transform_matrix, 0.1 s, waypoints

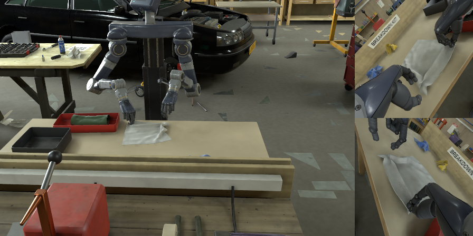R 408 -92 839, 0 0 -100, 82 57 0, 0, tips 15 41 125, 26 46 124, 8 51 125, -10 43 56, -22 42 51. L 389 124 887, 0 0 -100, -93 37 0, 35, tips 15 -22 124, 24 -72 125, 6 -72 125, -10 -40 66, -22 -40 59. Base. Camera 2263 274 1744, -90 -4 -43, -4 100 -1
right matrix: -0.569 0.822 0.002 0.408 0.822 0.569 0.003 -0.092 0.001 0.003 -1.000 0.839; gripper: 0.000; thumb: 0.015 0.041 0.125; index: 0.026 0.046 0.124; middle: 0.008 0.051 0.125; ring: -0.010 0.043 0.056; little: -0.022 0.042 0.051
left matrix: -0.369 -0.929 0.000 0.389 -0.929 0.369 0.004 0.124 -0.003 0.001 -1.000 0.887; gripper: 0.035; thumb: 0.015 -0.022 0.124; index: 0.024 -0.072 0.125; middle: 0.006 -0.072 0.125; ring: -0.010 -0.040 0.066; little: -0.022 -0.040 0.059
base: 0.000 0.000 0.000

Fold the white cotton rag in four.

right matrix: -0.564 0.826 0.002 0.408 0.825 0.564 -0.005 -0.092 -0.005 -0.001 -1.000 0.840; thumb: 0.019 0.071 0.110; index: 0.019 0.035 0.119; middle: 0.005 0.039 0.118; ring: -0.010 0.042 0.056
left matrix: -0.334 -0.943 -0.001 0.386 -0.943 0.334 0.003 0.121 -0.003 0.002 -1.000 0.877; gripper: 0.036; thumb: 0.015 -0.021 0.124; index: 0.024 -0.073 0.125; middle: 0.006 -0.073 0.125; ring: -0.010 -0.041 0.065; little: -0.021 -0.040 0.058
base: 0.000 0.001 0.000
